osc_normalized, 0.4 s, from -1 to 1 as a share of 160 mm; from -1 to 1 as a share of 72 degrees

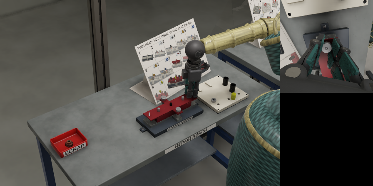R 609 -216 90, 0 -1 -100, -85 53 0, 20. Base. Camera -318 967 1211, 59 -54 -60, -68 -73 0

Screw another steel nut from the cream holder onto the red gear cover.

[0.002, 0.002, 0.000, 0.001, -0.006, -0.604, 0.99, 0.000, 0.000, 0.000]
